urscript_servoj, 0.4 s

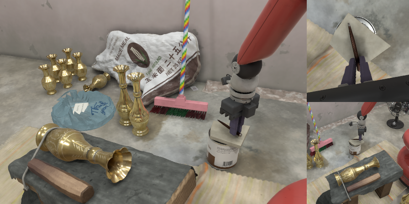R joints -21 60 11 95 -21 26 -7, 522 258 165, 1 1 -100, 79 -61 0, 10. Torso joints 88. Camera -176 244 711, 77 32 -55, 35 -94 -4
servoj([-0.3706, 1.0464, 0.1875, 1.6602, -0.3688, 0.4556, -0.1206])
rq_move(231)
set_torso([0.088])

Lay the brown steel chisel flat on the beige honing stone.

servoj([-0.3730, 1.0559, 0.1851, 1.6539, -0.3697, 0.4513, -0.1197])
rq_move(255)
